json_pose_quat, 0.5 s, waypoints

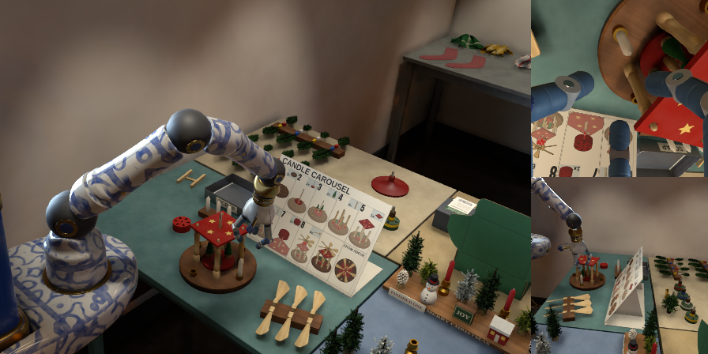R 519 -167 926, 4 20 -98, 11 97 21, 46, tips 0 -31 146, 26 16 146, -27 15 147. Base. Camera -565 -992 1937, 69 51 -51, 63 -77 9
{"arm": {"position": [0.519, -0.167, 0.926], "rotation": [0.014, 0.058, 0.993, 0.103], "gripper": 0.046, "thumb": [0.000, -0.031, 0.146], "index": [0.026, 0.016, 0.146], "middle": [-0.027, 0.015, 0.147]}, "base": [0.000, 0.000, 0.000]}

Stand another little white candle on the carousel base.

{"arm": {"position": [0.585, -0.056, 0.967], "rotation": [0.037, 0.062, 0.996, 0.046], "thumb": [0.000, -0.030, 0.146], "index": [0.026, 0.016, 0.147], "middle": [-0.027, 0.016, 0.147]}}
